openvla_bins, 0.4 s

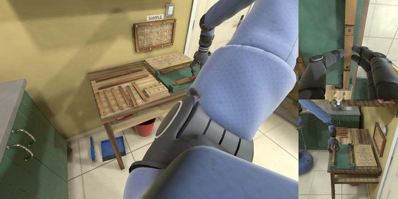R 339 -177 957, -1 74 67, 44 60 -66, 18, tips 0 -21 176, 15 20 178, -15 20 178. Base. Head -63 42. Camera 583, 0 -74 -67

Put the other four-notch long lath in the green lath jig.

128 140 139 128 128 128 7 128 128 128 128 128 128 128 128 128 128 128 128 128 128
